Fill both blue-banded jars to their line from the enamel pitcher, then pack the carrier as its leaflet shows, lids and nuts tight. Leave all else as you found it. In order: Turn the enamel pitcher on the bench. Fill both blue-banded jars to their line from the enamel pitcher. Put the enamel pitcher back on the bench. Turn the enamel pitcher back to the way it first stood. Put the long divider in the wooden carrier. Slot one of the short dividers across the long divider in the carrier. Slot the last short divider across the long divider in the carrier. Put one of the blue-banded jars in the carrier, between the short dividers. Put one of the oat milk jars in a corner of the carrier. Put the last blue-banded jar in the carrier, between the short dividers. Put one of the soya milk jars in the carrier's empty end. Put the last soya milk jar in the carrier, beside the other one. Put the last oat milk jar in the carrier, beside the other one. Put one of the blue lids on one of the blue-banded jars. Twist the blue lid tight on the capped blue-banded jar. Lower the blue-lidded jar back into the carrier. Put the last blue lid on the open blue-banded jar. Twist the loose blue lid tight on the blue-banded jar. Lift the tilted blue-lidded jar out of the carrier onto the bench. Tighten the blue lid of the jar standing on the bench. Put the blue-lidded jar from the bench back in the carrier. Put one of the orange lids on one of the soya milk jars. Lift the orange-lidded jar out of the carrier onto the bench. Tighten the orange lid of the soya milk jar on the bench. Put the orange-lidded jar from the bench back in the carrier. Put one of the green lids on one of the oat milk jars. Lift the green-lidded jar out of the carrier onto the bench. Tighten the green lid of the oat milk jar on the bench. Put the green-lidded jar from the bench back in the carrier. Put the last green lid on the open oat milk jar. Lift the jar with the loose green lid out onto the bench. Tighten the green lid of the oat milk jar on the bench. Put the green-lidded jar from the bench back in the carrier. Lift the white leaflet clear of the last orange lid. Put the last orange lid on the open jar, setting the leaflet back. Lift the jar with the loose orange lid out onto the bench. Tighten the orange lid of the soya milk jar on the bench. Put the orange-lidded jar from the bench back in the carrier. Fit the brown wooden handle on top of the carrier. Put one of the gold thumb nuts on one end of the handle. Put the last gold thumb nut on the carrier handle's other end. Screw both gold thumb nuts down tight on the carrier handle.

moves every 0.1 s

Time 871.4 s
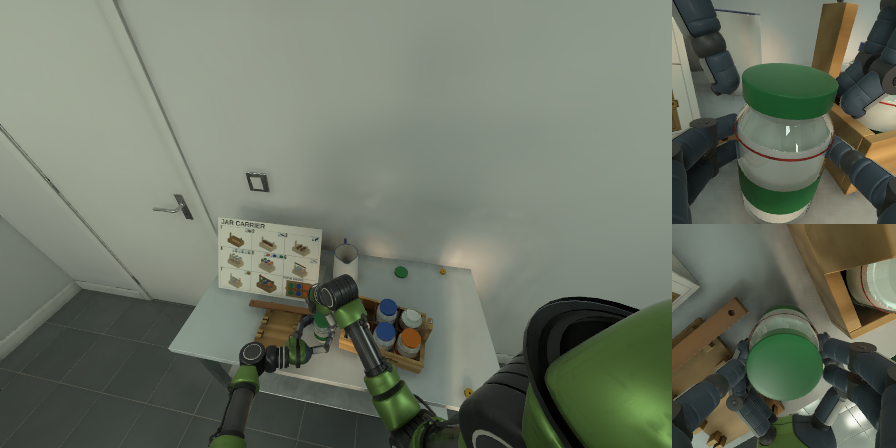C541 R490688353501600501578500438062t500460645i512539646m488539646e544660270 L489701351563521575576500436064t500540644i512459647m488459647e444659240 E480541

R500499499500461500500t500512500i500488500m500488500
Rt500512500i500488500m500488500
R500499499500492500500t500501500i500488500m500488500
Rt500513497i500490498m500492498
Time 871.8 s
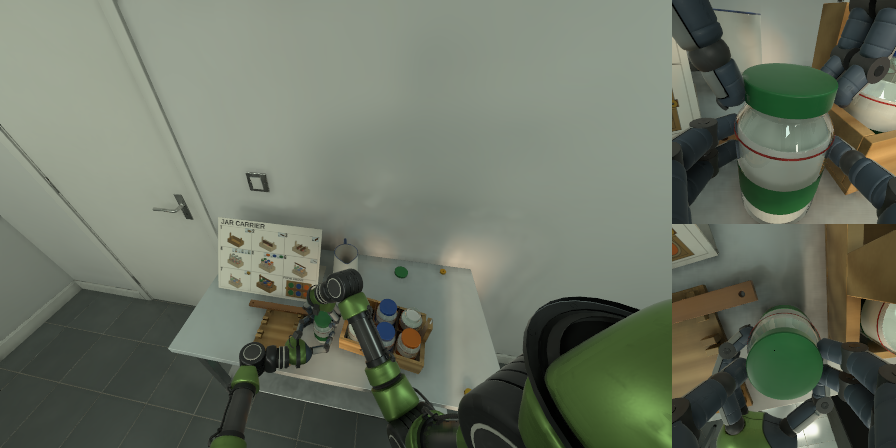C541 R490688353501600502595500467051t500465646i512533647m488532647e543660272 L489701351563521575577500436064t500540644i512459647m488459646e444659240 E480541

Rt500527491i500481495m500482495
Rt500538484i500473491m500475491
Rt500536486
R500499499500501500500t500536486i500470490m500472491
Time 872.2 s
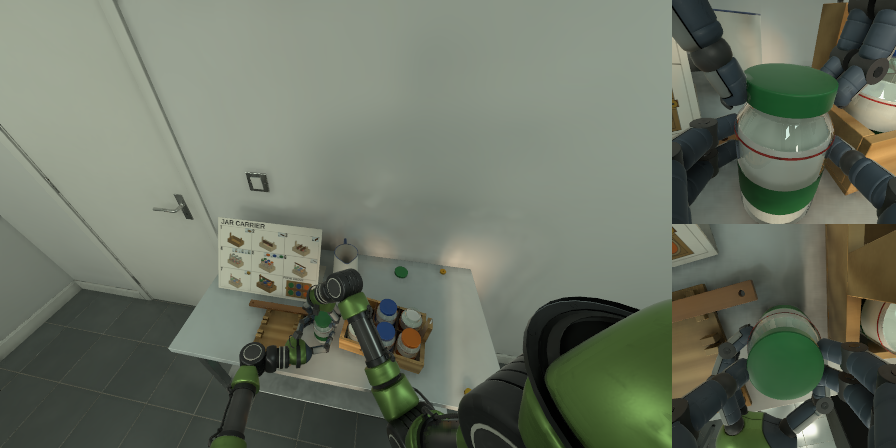C541 R490688353501600501595499468048t500468645i512534647m488532647e543660273 L489701351563521575577500436064t500540644i512459647m488459646e444659240 E480541

R501499499500508500500t500535486
R501499499500516501500
R501500499500522501500
R500500499501524501500
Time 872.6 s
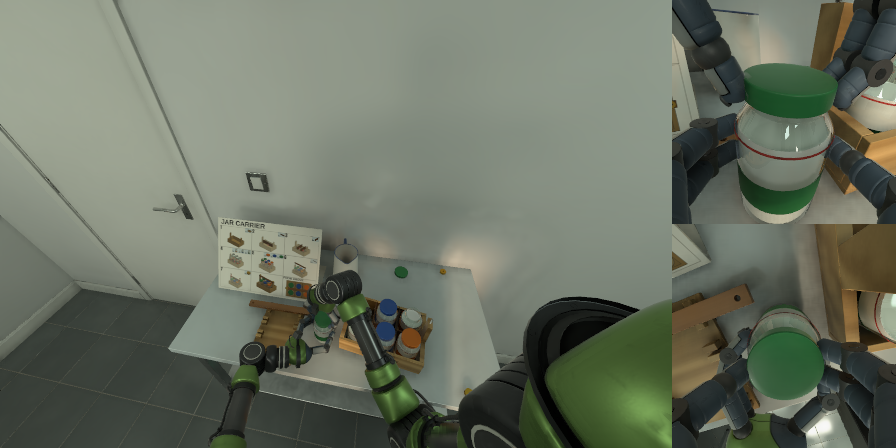C541 R490688353501600501589499455048t500467645i512533647m488532647e543660271 L490701351564521574576501435064t500539644i512459647m488458647e444659240 E480541

R500500499501525500500
R501500500501525500500t500527491i500477494m500478494
R501499500500519500500t500510498i500492499m500492499
R501499500t500499500i500501500m500501500
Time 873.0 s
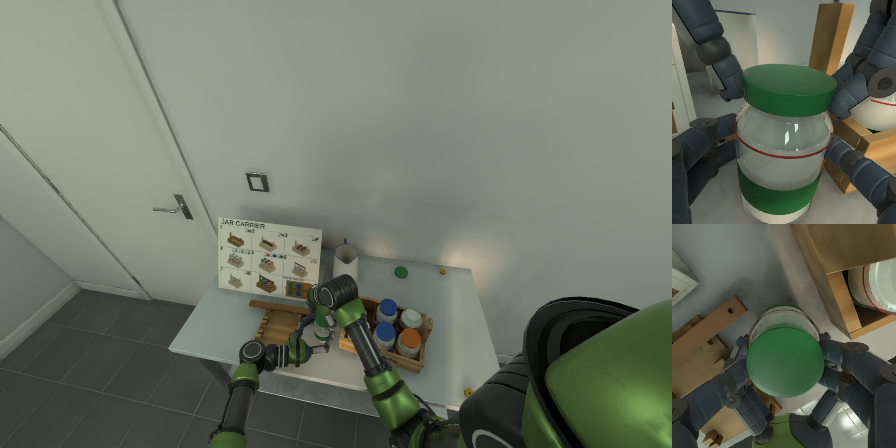C541 R490688353501600501576500434048t500467645i512534647m488531646e543660270 L490701352565521573575501434064t500539644i512459647m488458647e444659242 E480541

Rt500498500i500501500m500503500
Rt500497500i500502500m500504500
Rt500497500i500503500m500505500
Rt500496500i500504500m500506500
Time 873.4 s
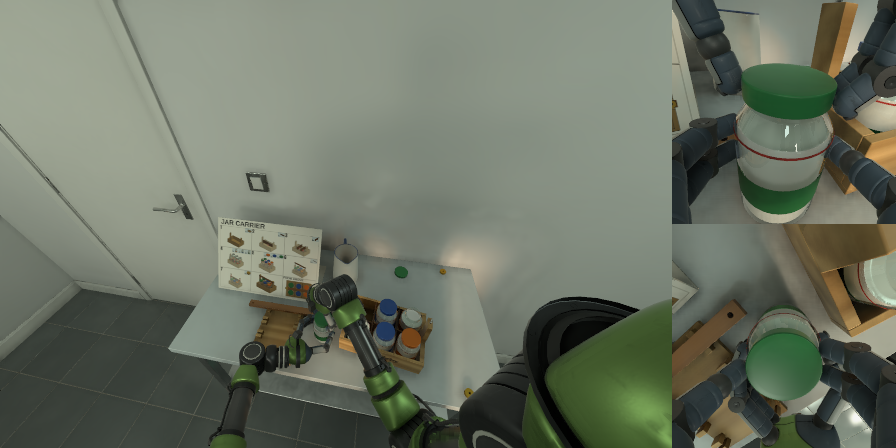C541 R490688353501600501573500431056t500463645i512536647m488535647e543660269 L489701351563521575576500435064t500539644i512459647m488458647e444659240 E480541

Rt500496501m500504500
Rt500498501
hold
R500500499500498500500 Lt500465491i500532492
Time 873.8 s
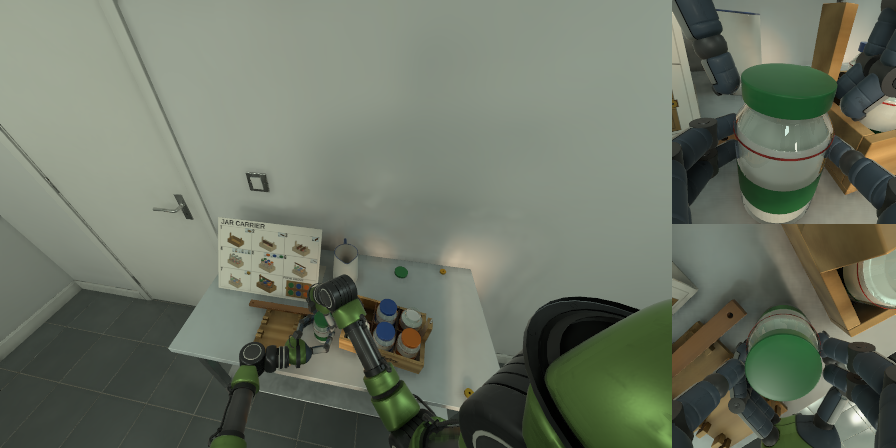C541 R490688353501600501573500431062t500460646i512539647m488539647e543660269 L489701351563521575576500435064t500539644i512459647m488458647e444659240 E480541

R500499498500484500500
R500498498500467500500
R500498498500454500500
R500498499500452500500t500504500i500496500m500496500
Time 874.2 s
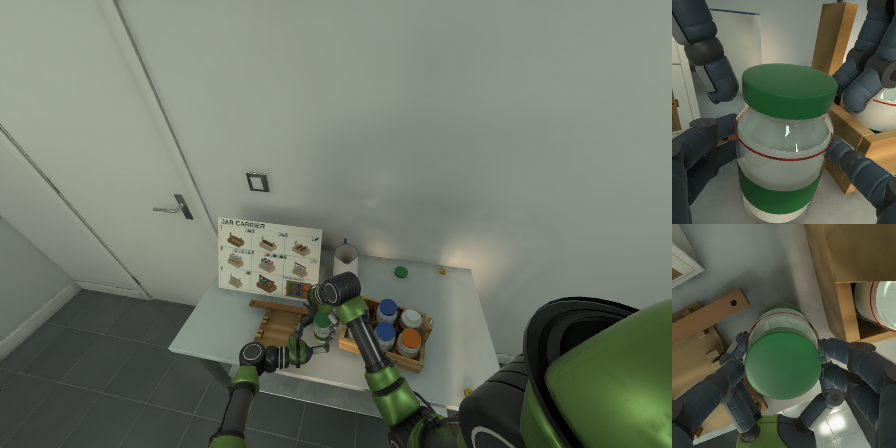C541 R490688353502600501590499456062t500460646i512539647m488539647e543660271 L489701351563521575576500436064t500540644i512459647m488458647e444659240 E480541

R500499499500465501500t500512500i500488500m500488500
Rt500512500m500488500
Rt500505500i500487500m500488500
Rt500513497i500490498m500491498
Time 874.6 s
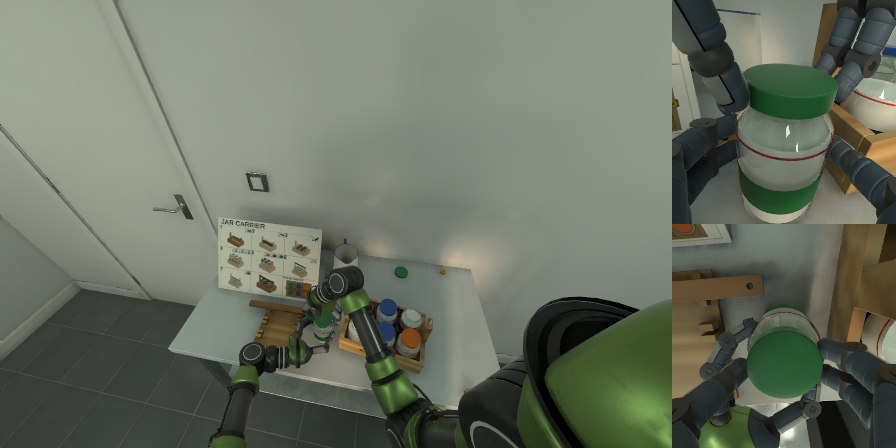C541 R490688353500600502599500485051t500465646i512533648m488533647e542659274 L489701351563521575577500436064t500540645i512459647m488459647e444659240 E480541

Rt500527491i500480494m500481495
Rt500538484i500473490m500474491
Rt500536485i500472491m500473491
R501499499501501500500t500536485i500469490m500471490
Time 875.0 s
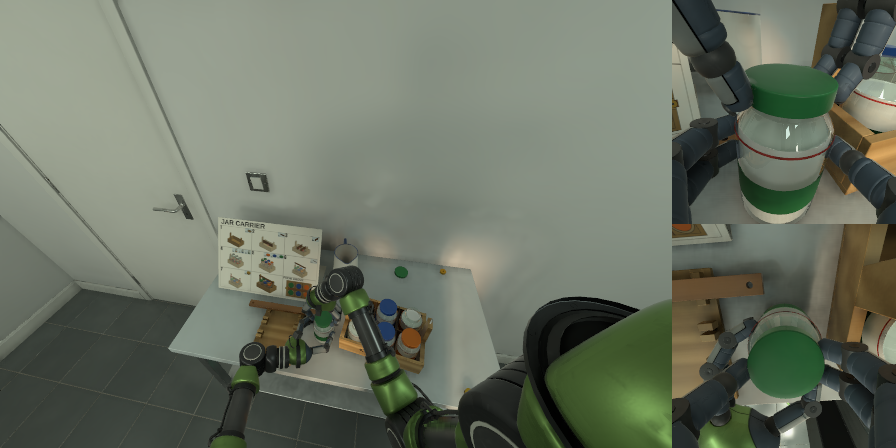C541 R490688352501600501599500485048t500468645i512534647m488533647e542659275 L489701351563521575576500436064t500540645i512459647m488459647e444659240 E480541

R501499499501508500500t500535486
R501500499500516500500
R500500499500522500500
R501500500500524500500
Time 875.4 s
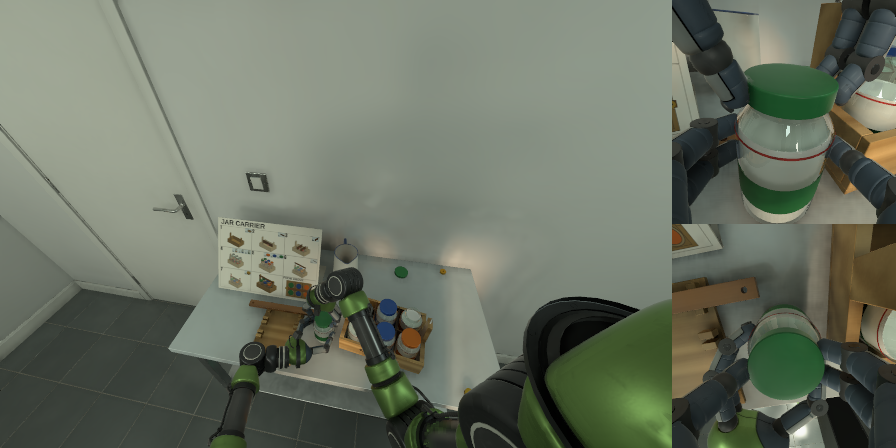C541 R490688353501600501596499472048t500468645i512533647m488533647e543660273 L490701351564521574576500435064t500540645i512459647m488459647e444659240 E480541

R500500499500525501500
R500500499500525501500
R500500498500518501500i500472491m500469490
hold
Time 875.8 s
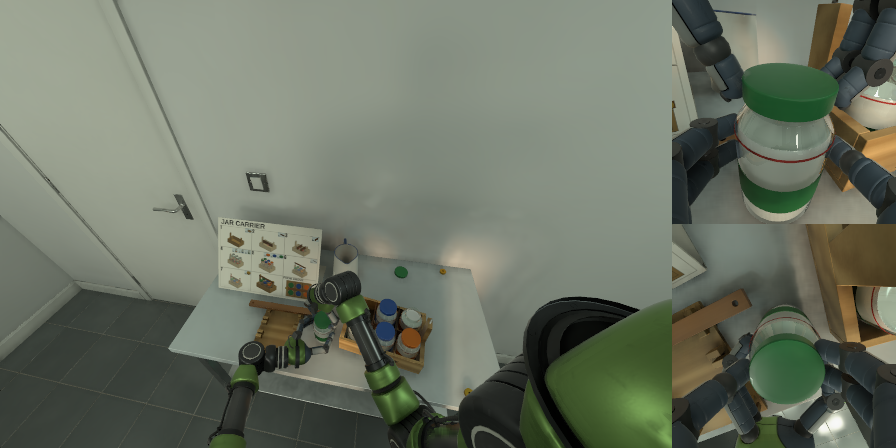C541 R490688353501600501586499449048t500468645i512531646m488534647e543660271 L489701351565521573575501434064t500540645i512459647m488459647e444659241 E480541

hold
R499501497500503500500i500475493m500467490
hold
hold
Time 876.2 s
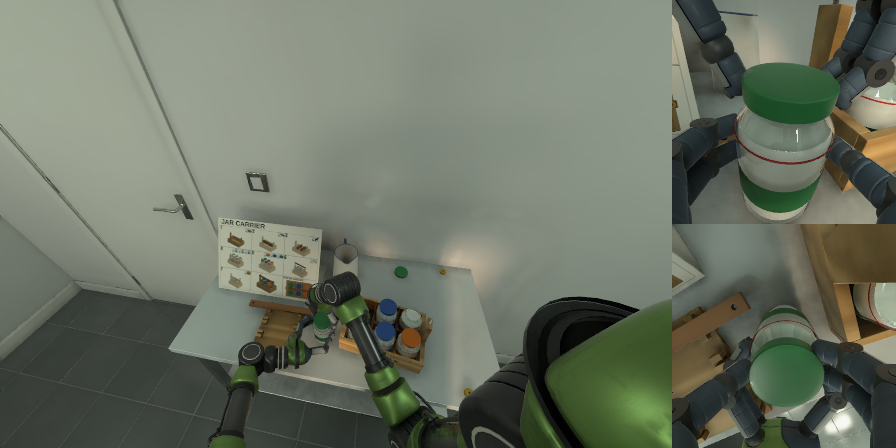C541 R490688353501600501584500446047t500468645i512529646m488534647e543660271 L489701351564520574576501435064t500540645i512459647m488459647e444659240 E480541

R500500497500499501500
R500499498500498501500t500527491i500482495m500475493 Lt500472494i500523495m500524495
R500499498500498501500t500509498i500494499m500491499 Lt500490499i500508499m500508499
Rt500499500i500501500m500501500 Lt500501500i500499500m500499500
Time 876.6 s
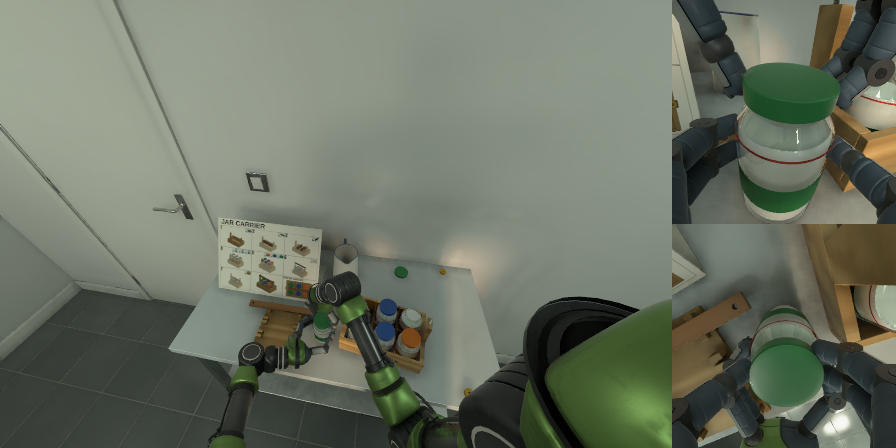C541 R490688354501600501585500447048t500467645i512529646m488534647e543660271 L489701351564520574576501435065t500541645i512459647m488459646e444659240 E480541

Rt500498500i500502500m500502500 Lt500502500i500498500m500498500
R499499497500500500500t500498500i500503500m500503500 Lt500503500i500497500m500497500
Rt500497500i500504500m500504500 Lt500503500i500496500m500496500
Rt500495500i500508500m500504500 Lt500508500i500493500m500493500
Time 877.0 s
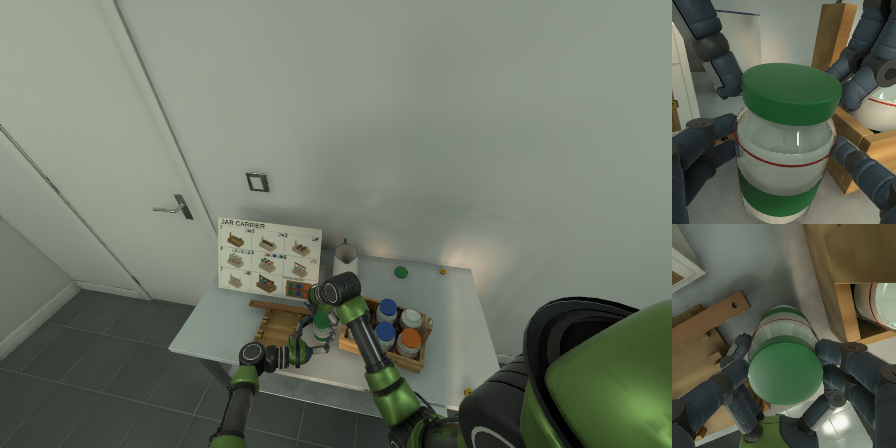C541 R490688353501600501585500447055t500464645i512533646m488538647e543660271 L489701351563521575576500435071t500544645i512456647m488455646e444659240 E480541

Rt500495500i500508500m500502500 Lt500506501i500495500m500496500
Ri500505501
Rt500499501i500501501
Rt500504501i500495500m500496500 L499499498t500502500i500497500m500498500
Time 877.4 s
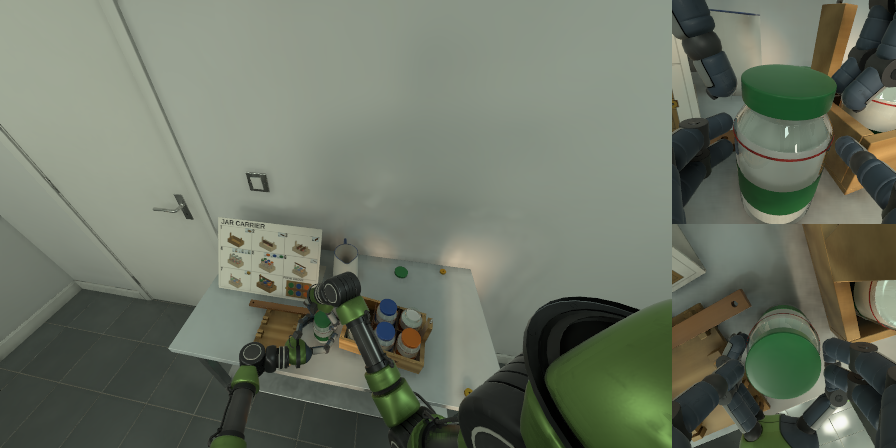C541 R490688353501600501585500447064t500459645i512540647m488540647e543660271 L489701351563521575576500436082t500550645i512452647m488451646e444659240 E480541

Rt500512501i500488500m500488500 L494497492
Rt500512500i500488500m500488500 L487495483i500498500m500498500
Rt500499500i500488500m500488500 L479493474
R501500499t500508498i500495499m500496499 L475492469
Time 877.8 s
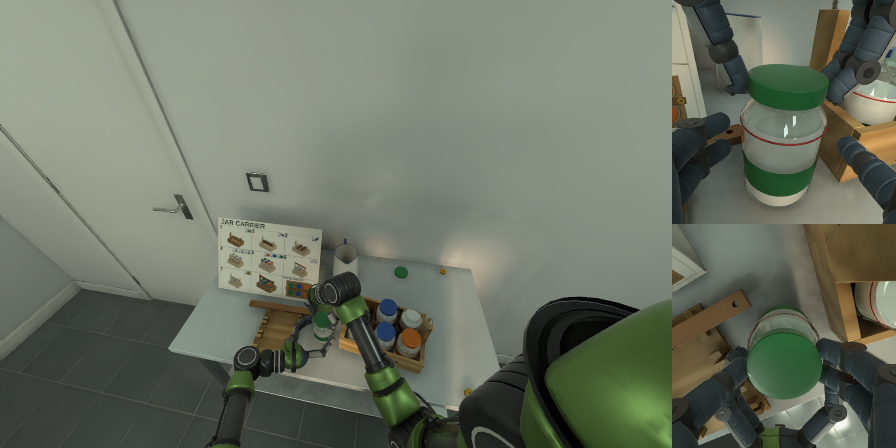C541 R490688353501600501585500447052t500464646i512533648m488532647e543660270 L486700347563521575576500436085t500552645i512449647m488450646e444660235 E480541

Rt500523493i500486496m500486496 L476492471
Rt500537487i500478493m500479493 L480493475
Rt500538485i500474491m500474492 L488495485
Ri500471491m500472491 L494497492
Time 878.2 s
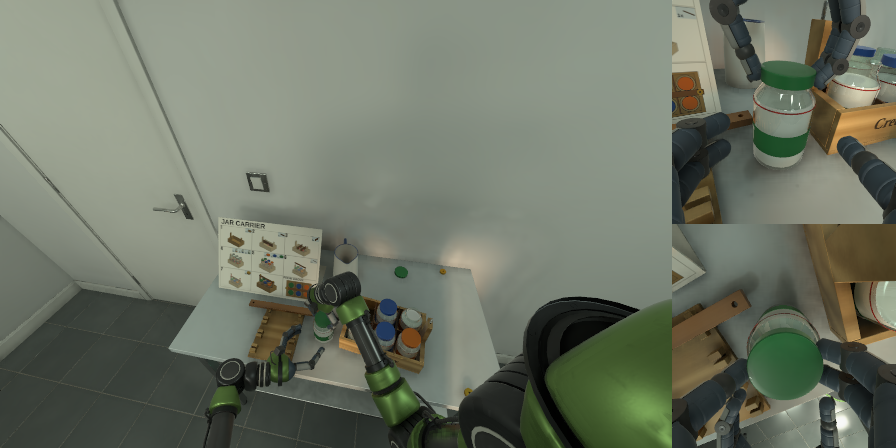C541 R490688353501600501585500447049t500467645i512533647m488532647e543660271 L478698339563521575577500436085t500552645i512449647m488450646e444661227 E480541

hold
Rt500535487
hold
R500498499
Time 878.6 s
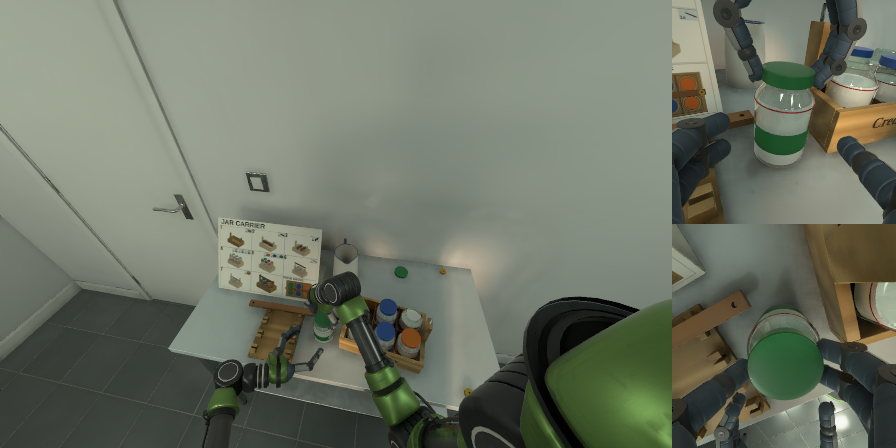C541 R490688353501600501585500447048t500467644i512533647m488532647e543660271 L478697338563521575576500436085t500552645i512449647m488450646e444661226 E480541

R500489499
R501479499
R503467504500501502500
R507459510499503503500
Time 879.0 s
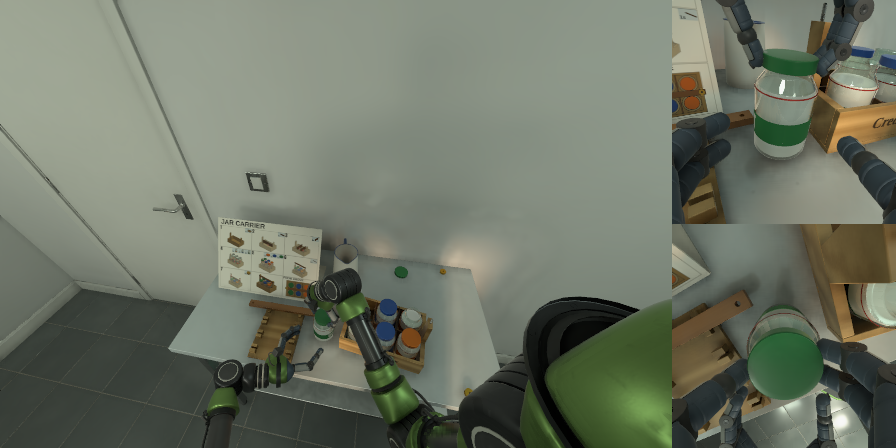C541 R491683353501600501585500447048t500467644i512533647m488532647e543660272 L478697338563521575576500436085t500552645i512449647m488450646e444661226 E480541

R512454525502507504500
R517452538505509505500
R524455548508511504500
R531459551510512502500
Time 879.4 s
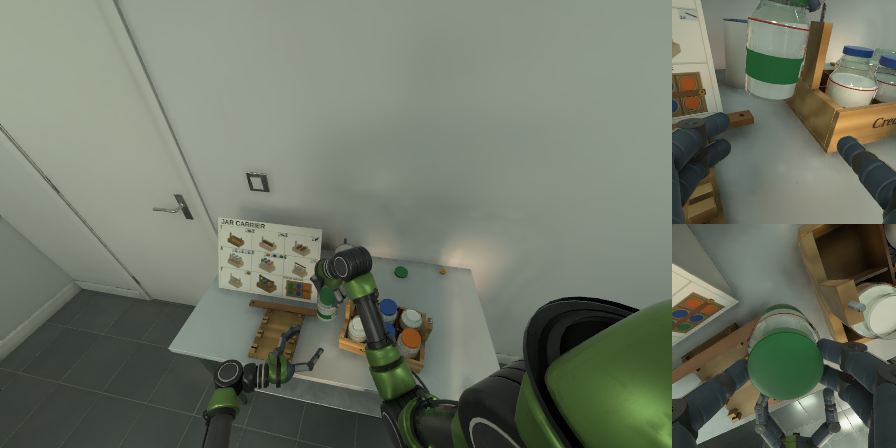C541 R496668365495600505580507440048t500467644i512533647m488532647e540658282 L478697338563521575576500436085t500552645i512449647m488450646e444661226 E480541

R542465544509513498500
R552470532507512494500
R560475509501511492500
R561479490496509492500
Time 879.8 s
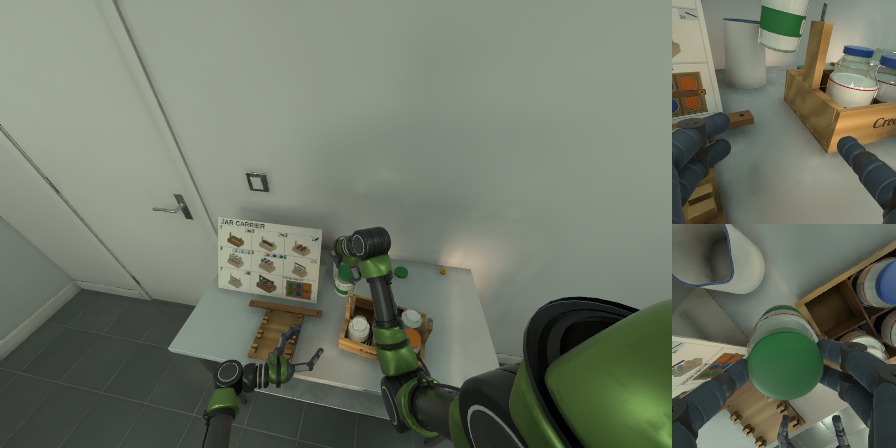C541 R512658377501599513571509430048t500467644i512533647m488532647e541656290 L478697338563521575576500436085t500552645i512449647m488450646e444661226 E480541

R548488476491508497500
R532498472489507503500
R515513479491505504500
R506525488495503503500
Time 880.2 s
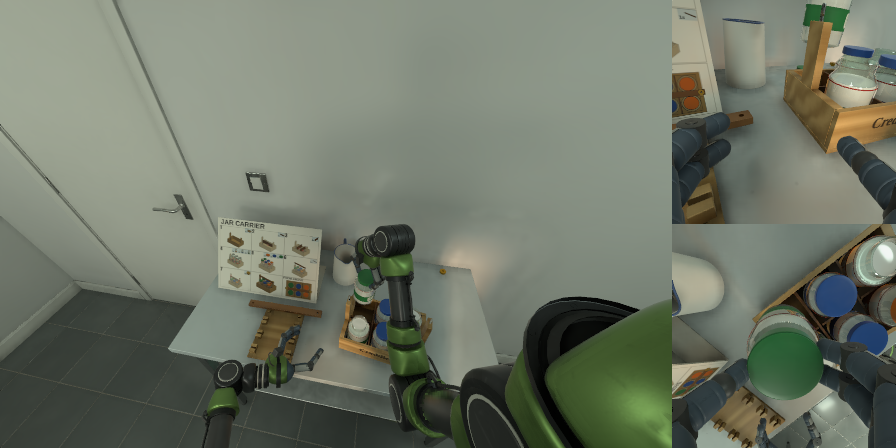C541 R525657369502600503564501423048t500467644i512533647m488532647e545656289 L478697338563521575576500436085t500552645i512449647m488450646e444661226 E480541

R501531496
R499529498
R499519498
hold
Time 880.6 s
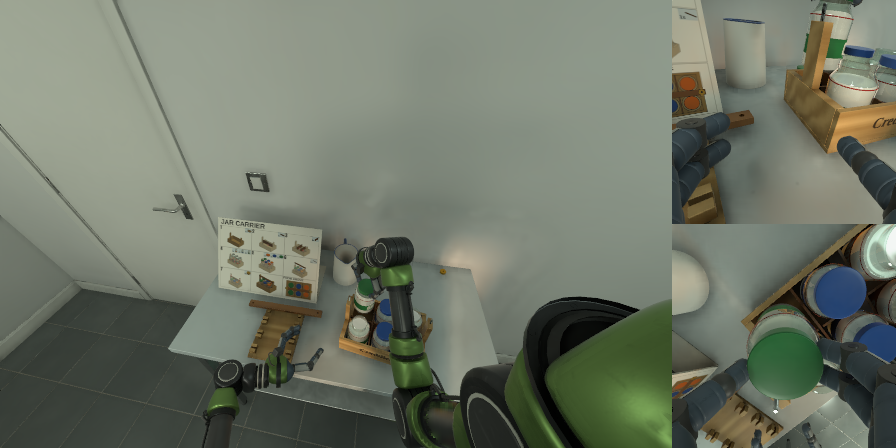C541 R525667369501600501563500423048t500467644i512533647m488532647e546658282 L478697338563521575576500436085t500552645i512449647m488450646e444661226 E480541

hold
hold
hold
R500503498499500499500
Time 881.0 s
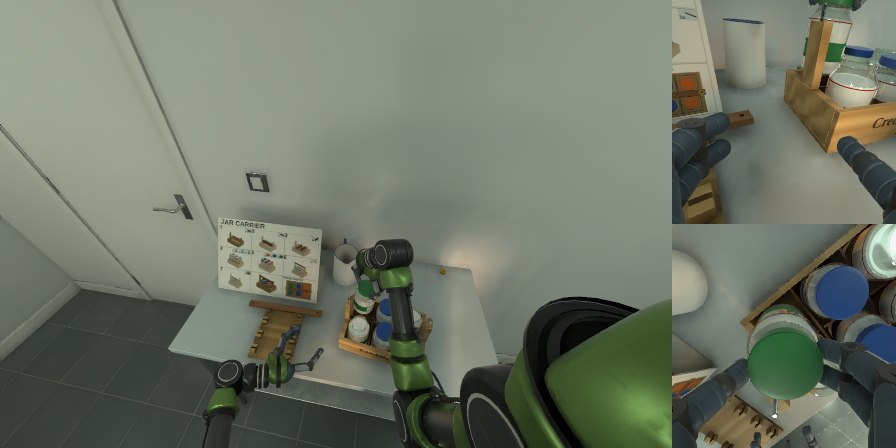C541 R525668369501600501563500423048t500467644i512533647m488532647e546658282 L478697338563521575576500436085t500552645i512449647m488450646e444661226 E480541

R499509498498500498500
R499514498t500534488i500470490
R499514498
R500509499
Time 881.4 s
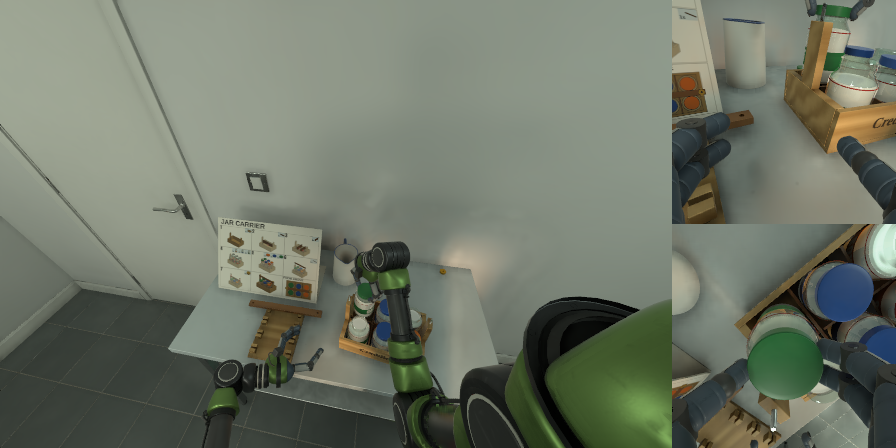C541 R525672368503600499563498423048t500467644i512533647m488532647e546658281 L478697338563521575576500436085t500552645i512449647m488450646e444661226 E480541

hold
R500499499500500500500
hold
hold
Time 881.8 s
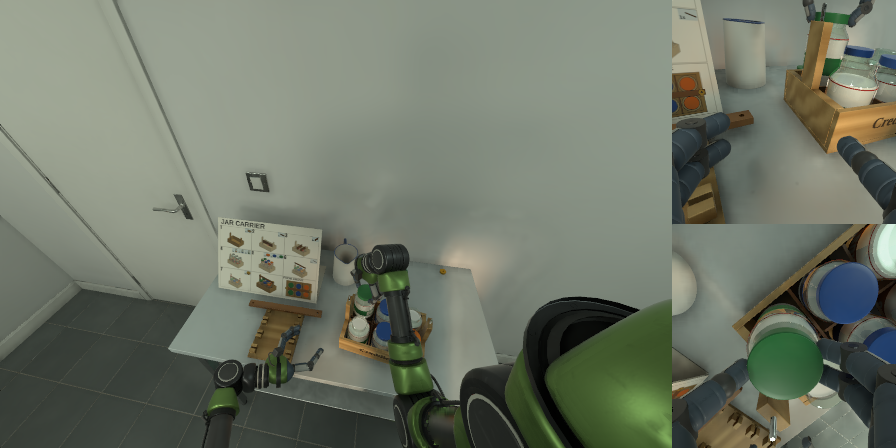C541 R525674368503600499563497423048t500467644i512533647m488532647e546659280 L478697338563521575576500436085t500552645i512449647m488450646e444661226 E480541

hold
hold
hold
R500508499
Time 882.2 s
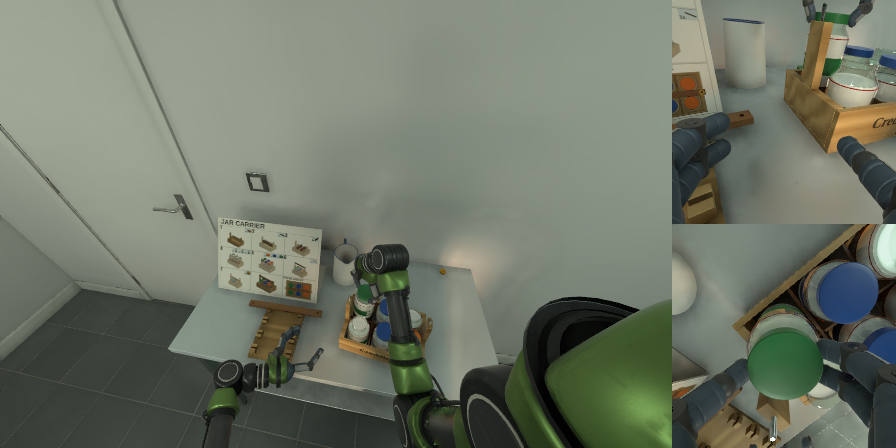C541 R525674368503600499563497423048t500467644i512533647m488532647e546659280 L478697338563521575576500436085t500552645i512449647m488450646e444661226 E480541

R500518499
R500527498
R500528498
R500523498
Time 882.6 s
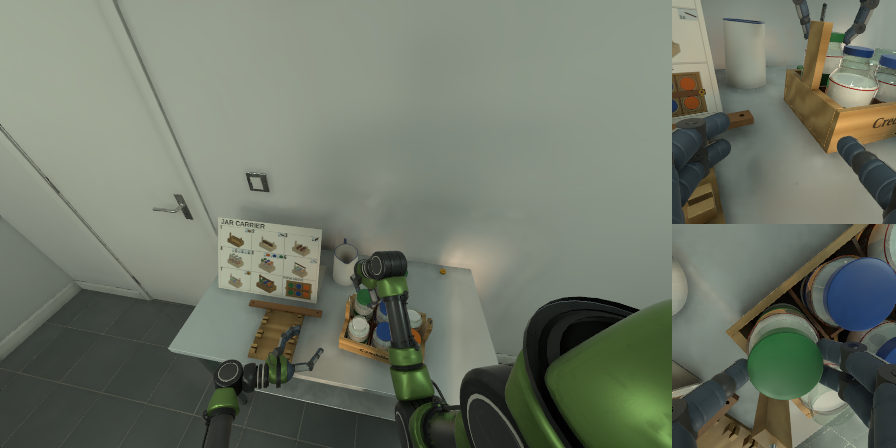C541 R525682368503600499563497423048t500467644i512533647m488532647e546659277 L478697338563521575576500436085t500552645i512449647m488450646e444661226 E480541

R500518499t500526492i500477493m500478493
Rt500509499i500492499m500492499
R500504499t500499500i500501500m500501500
Rt500498500i500502500m500502500
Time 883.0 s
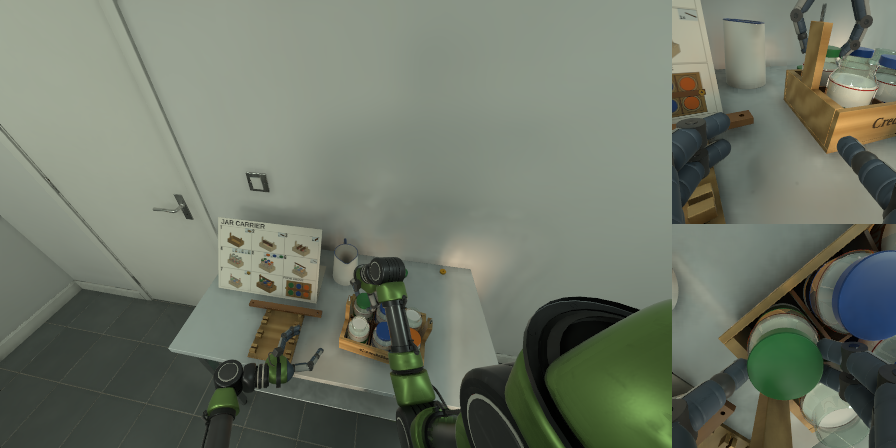C541 R525686369503600499563497423051t500465645i512534647m488533647e547660275 L478697338563521575576500436085t500552645i512449647m488450646e444661226 E480541

Rt500497500i500503500m500503500
Rt500497500i500504500m500504500
Rt500494500i500506500m500506500
Rt500496501i500504500
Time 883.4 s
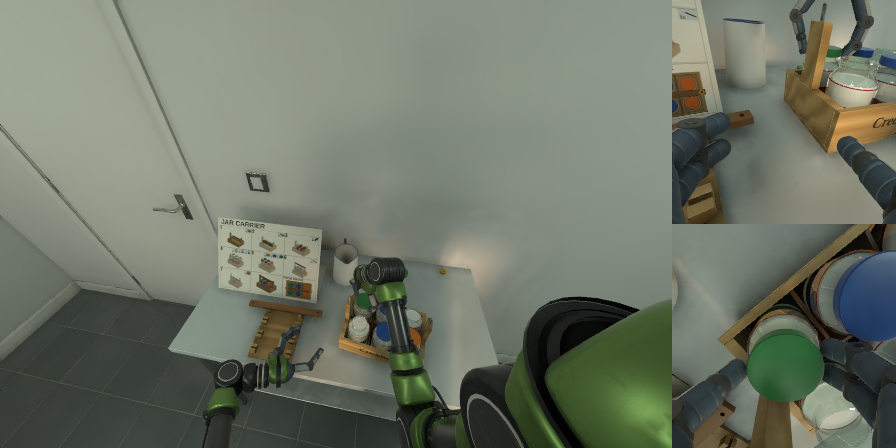C541 R525687369503600499563497423059t500461645i512538647m488537647e547660275 L478697338563521575576500436085t500552645i512449647m488450646e444661226 E480541

hold
hold
R500498499
R500491499
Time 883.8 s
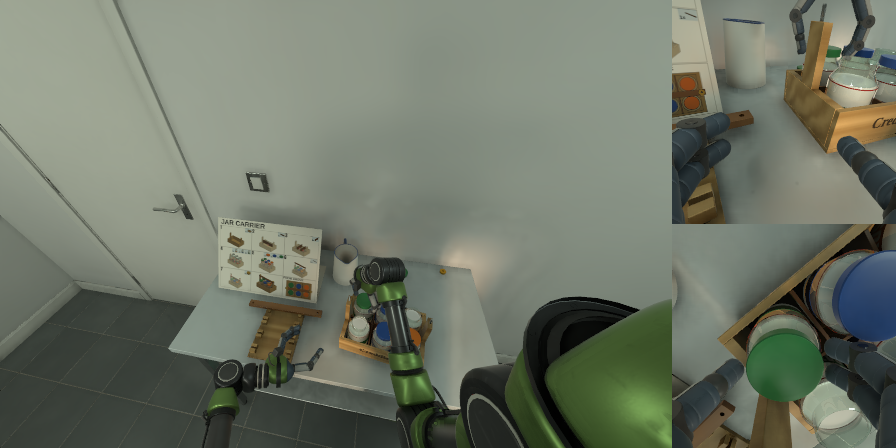C541 R525687369503600499563497423064t500459646i512540647m488540647e547660275 L478697338563521575576500436085t500552645i512449647m488450646e444661226 E480541

R500484499
R500479499
R500479499
R500485499
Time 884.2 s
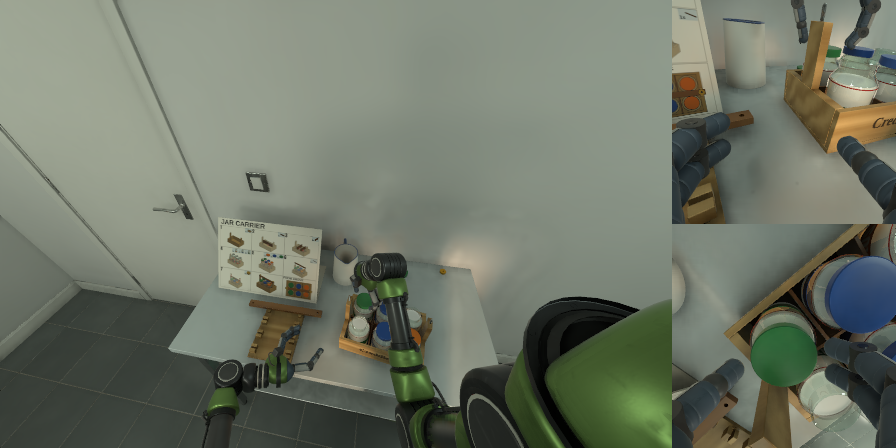C541 R525681369503600499564497423064t500459646i512540647m488540647e546659277 L478697338563521575576500436085t500552645i512449647m488450646e444661226 E480541

hold
hold
hold
R507497508497502500500t500496500i500504500m500504500
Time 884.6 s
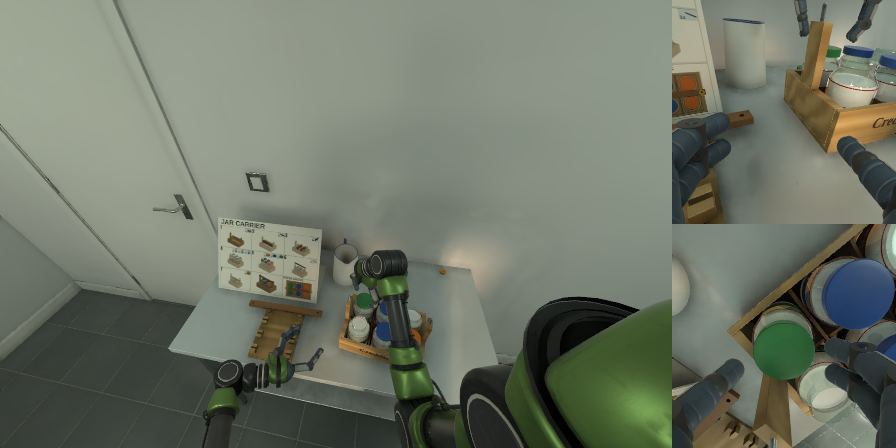C541 R525679369503600499563497423065t500459646i512540647m488541647e546659278 L478697338563521575576500436085t500552645i512449647m488450646e444661226 E480541

R514495519494504500500t500495500i500505500
R525498537492507501500m500504500
R533504549492509502500
R541514555495510502500
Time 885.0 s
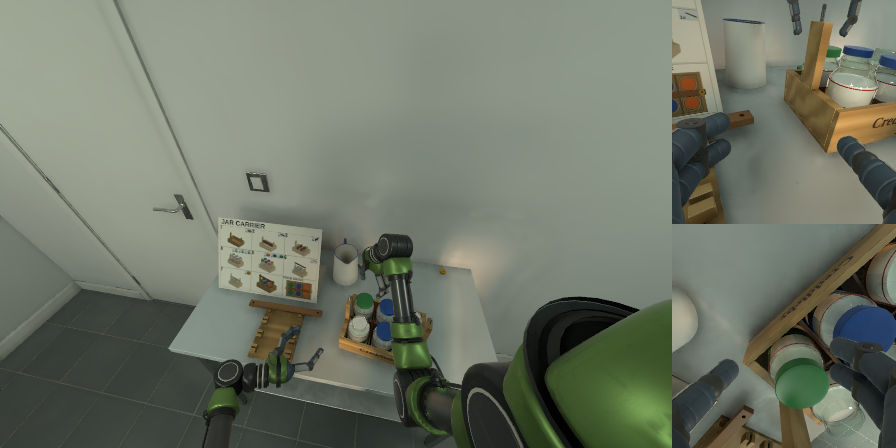C541 R534679381501599489557491418073t500454646i512545647m488545647e547656290 L478697338563521575576500436085t500552645i512449647m488450646e444661226 E480541

R546521555499510501500
R549528552503510500500
R550531550505510499500
R551532549506509499500
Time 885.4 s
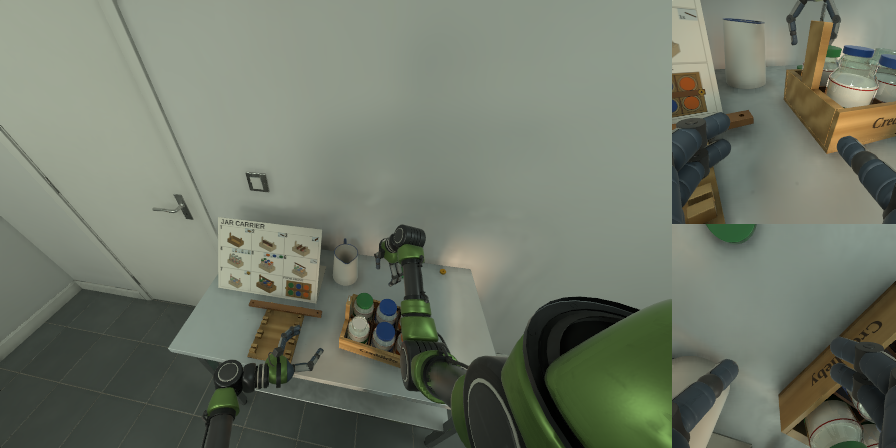C541 R550689400499600490547492412074t500454646i512545647m488545647e551650303 L478697338563521575576500436085t500552645i512449647m488450646e444661226 E480541

R551533548507509499500
R550532547507509498500
R547531544506509498500
R538524536505507498500
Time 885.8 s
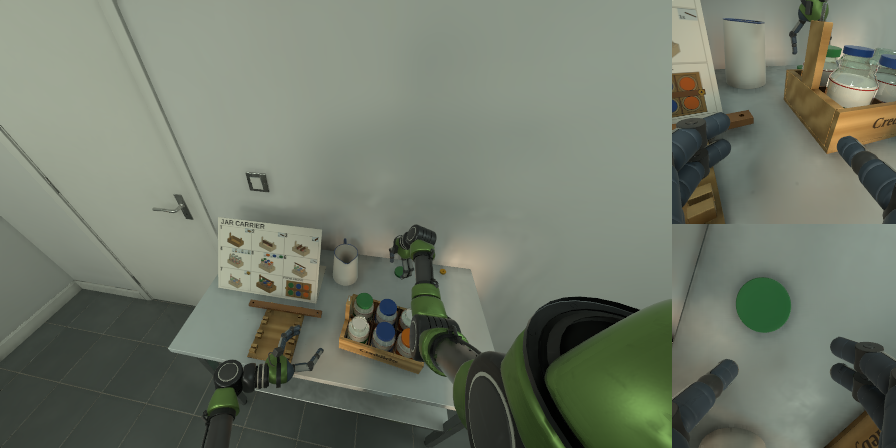C541 R567700416499600496537497407074t500454646i512545647m488545647e558643315 L478697338563521575576500436085t500552645i512449647m488450646e444661226 E480541

R528518526504505499500
R515509513504503499500
R506504505
R501500500
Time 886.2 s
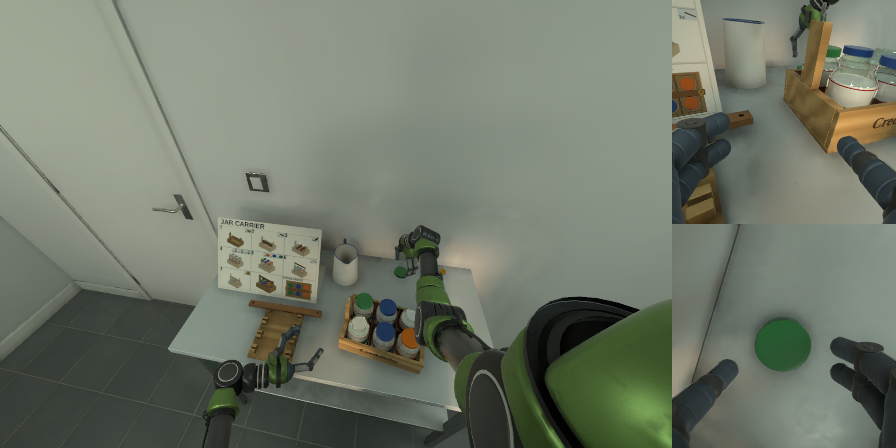C541 R573704421500600499534499406074t500454646i512545647m488545647e561638320 L478697338563521575576500436085t500552645i512449647m488450646e444661226 E480541

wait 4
R499498499
hold
hold
hold
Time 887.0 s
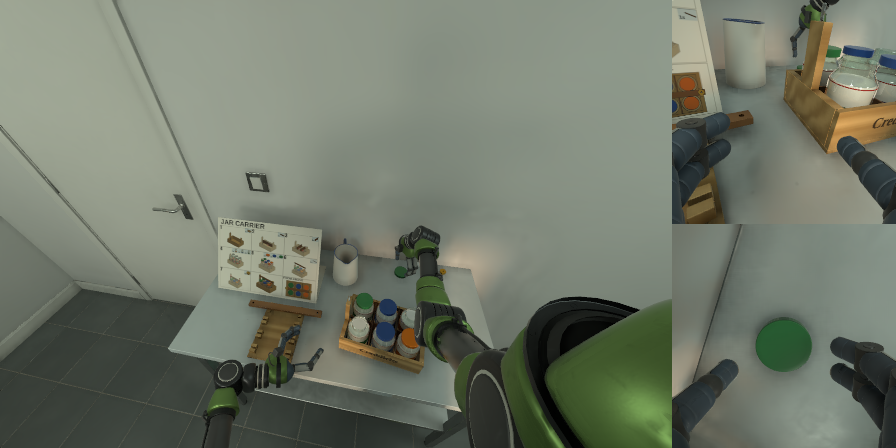C541 R573704421500600500534500406074t500454646i512545647m488545647e561638320 L478697338563521575576500436085t500552645i512449647m488450646e444661226 E480541

R499509499
R499519500t500504500i500497500m500497500
R499526499t500502500i500498500m500498500
R499525499t500504500i500497500m500497500
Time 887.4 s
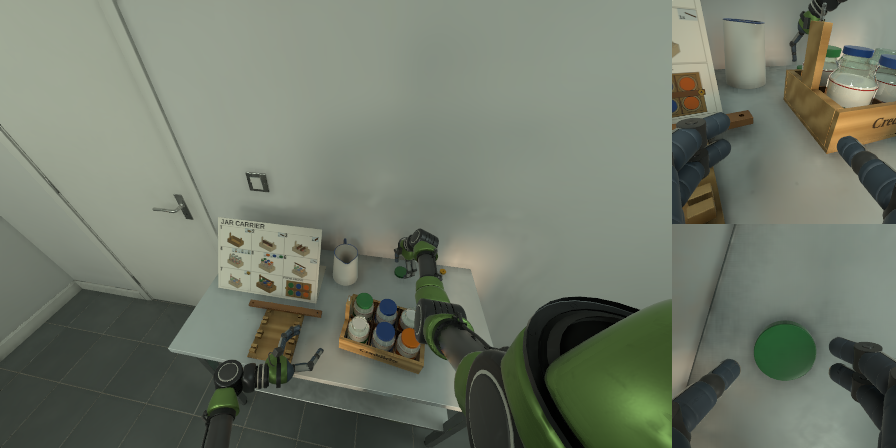C541 R572709422500600500534500406070t500456646i512543647m488543647e561636322 L478697338563521575576500436085t500552645i512449647m488450646e444661226 E480541

R499517498t500499500i500499500m500499500
Rt500499500
hold
Rt500504500i500496500m500496500
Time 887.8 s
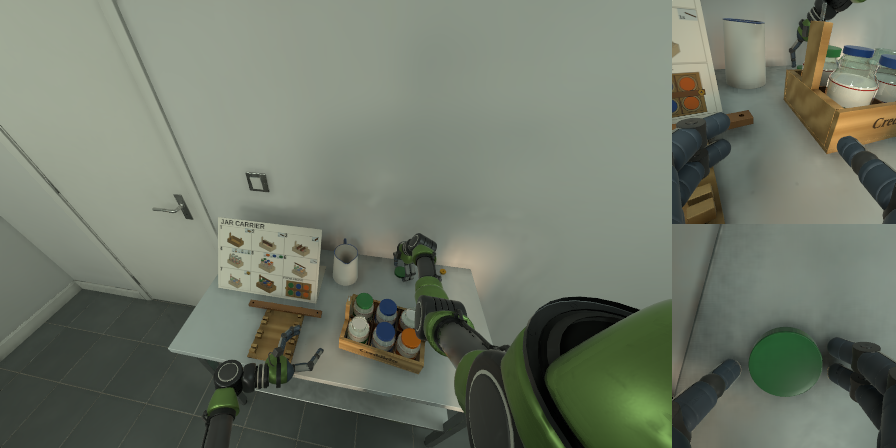C541 R572714422500600500534500406069t500456646i512543647m488543647e561635323 L478697338563521575576500436085t500552645i512449647m488450646e444661226 E480541

Rt500512500i500488500m500488500
hold
Rt500512500i500488500m500488500
Rt500502499i500499499m500499499
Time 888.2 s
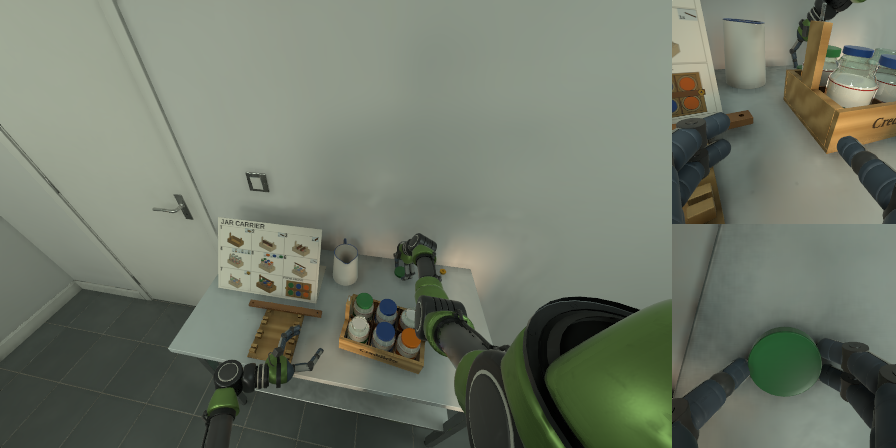C541 R572714422500600500534500406052t500465646i512534647m488534647e561636323 L478697338563521575576500436085t500552645i512449647m488450646e444661226 E480541

Rt500506498i500497499m500497499
Rt500510497i500494498m500493498
Rt500511498i500492499
Rt500511498i500490498m500490498
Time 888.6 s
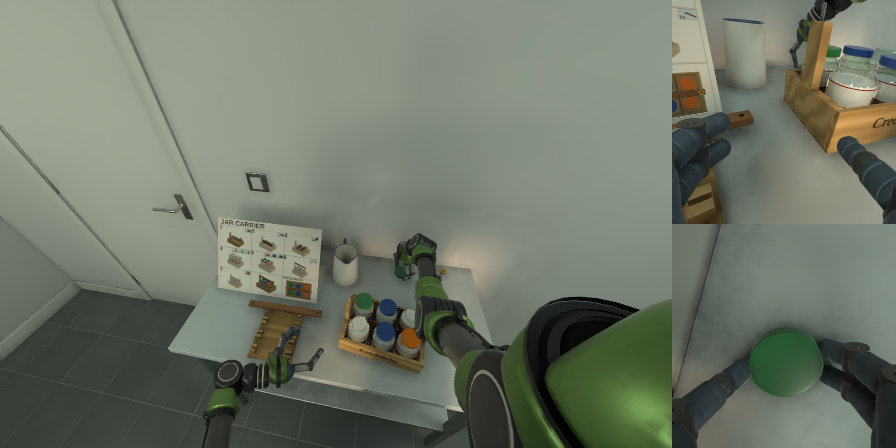C541 R572714422500600500534500406051t500466645i512534647m488534647e561636323 L478697338563521575576500436085t500552645i512449647m488450646e444661226 E480541

hold
hold
R499489498i500491499
R498479496500498500500
